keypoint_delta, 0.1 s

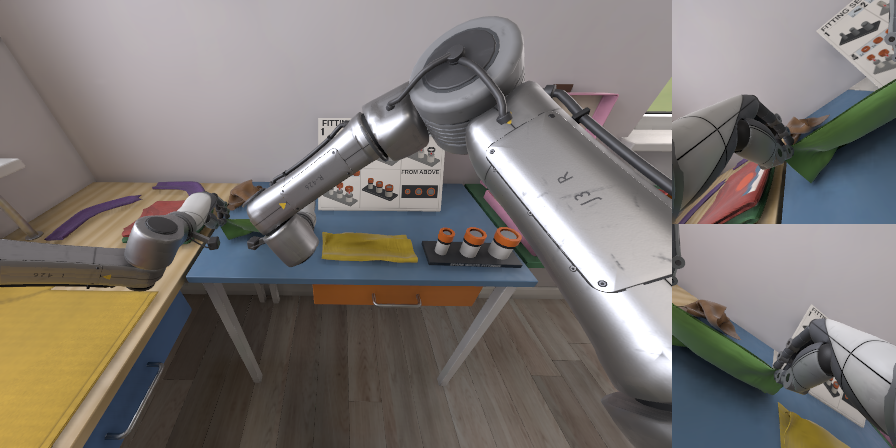R -94 409 541, 0 82 57, 0 -57 82, 0, tips 18 44 133, 26 59 135, 7 59 134, -11 47 61. L -311 409 541, 0 82 58, 0 58 -82, 0, tips 18 -45 133, 25 -61 135, 7 -60 135, -11 -47 60. Base. Head 0 38. Camera 1254, 0 62 79, 100 0 0

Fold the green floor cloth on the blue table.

R500516485500499500500499500t500508498i499495499m500497499r500500500 L500516485500500500500501500t500492497i499505498m500504498r500500500 B500500500
